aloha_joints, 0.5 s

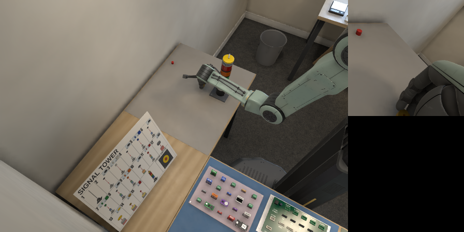R joints 14 10 78 -34 -71 68, 561 -218 45, 0 0 -100, 25 -97 0, 15, tips 20 38 148, 31 71 150, 8 74 150, -13 49 74. Torso joints 789. Base. Camera 264 647 1178, 25 -46 -85, -88 -47 -1
[0.238, 0.166, 1.362, -0.593, -1.246, 1.194, 0.13, 0.020, 0.038, 0.148, 0.031, 0.071, 0.150, 0.008, 0.074, 0.150, -0.013, 0.049, 0.074, 0.789, 0.000, 0.000, 0.000]

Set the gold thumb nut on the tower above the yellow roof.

[0.286, 0.086, 1.762, -0.430, -1.361, 0.728, 0.00, 0.021, 0.050, 0.145, 0.030, 0.064, 0.148, 0.008, 0.069, 0.148, -0.013, 0.051, 0.068, 0.789, 0.000, 0.000, 0.000]
